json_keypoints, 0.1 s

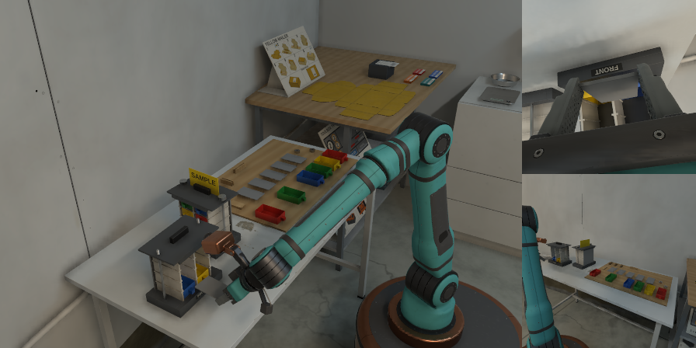R 667 392 87, 60 -29 -74, 43 90 -1, 58. Base. Camera 350 1400 1045, 18 -86 -48, -98 -20 -2
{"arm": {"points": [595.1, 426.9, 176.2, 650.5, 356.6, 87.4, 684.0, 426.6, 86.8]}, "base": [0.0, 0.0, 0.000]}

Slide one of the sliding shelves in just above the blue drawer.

{"arm": {"points": [618.6, 434.1, 175.7, 676.2, 368.4, 86.5, 705.8, 430.3, 86.5]}}
